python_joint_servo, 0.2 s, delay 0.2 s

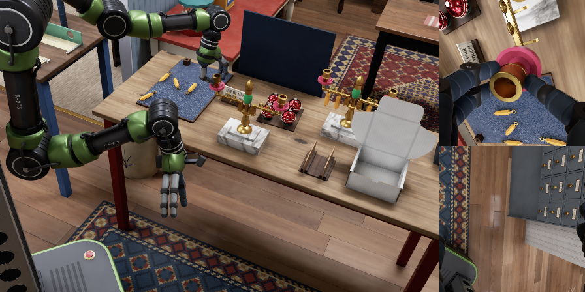R joints 21 -13 128 0 -103 100, 344 -413 286, -17 -61 -77, -51 -62 60, 126, tips 0 -75 146, 12 74 147, -12 74 147. L joints -7 42 49 9 -110 21, 709 144 246, 32 5 -95, -92 -22 -32, 22, tips 0 20 145, 12 -20 146, -12 -20 147. Torso joints 800. Base. Camera 53 -1187 1221, 35 67 -66, 91 -42 5
right.servo_j([0.360, -0.223, 2.231, 0.004, -1.796, 1.738])
right.gripper.move(0.126)
right.move_thumb(0.000, -0.075, 0.146)
right.move_index(0.012, 0.074, 0.147)
right.move_middle(-0.012, 0.074, 0.147)
left.servo_j([-0.114, 0.739, 0.847, 0.154, -1.922, 0.363])
left.gripper.move(0.022)
left.move_thumb(0.000, 0.020, 0.145)
left.move_index(0.012, -0.020, 0.146)
left.move_middle(-0.012, -0.020, 0.147)
torso.move(0.800)
base.move(0.000, 0.000, 0.000)

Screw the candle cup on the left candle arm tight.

left.servo_j([-0.111, 0.749, 0.828, -0.256, -1.835, -0.787])
left.gripper.move(0.008)
left.move_thumb(0.000, 0.011, 0.142)
left.move_index(0.012, -0.014, 0.144)
left.move_middle(-0.012, -0.012, 0.144)
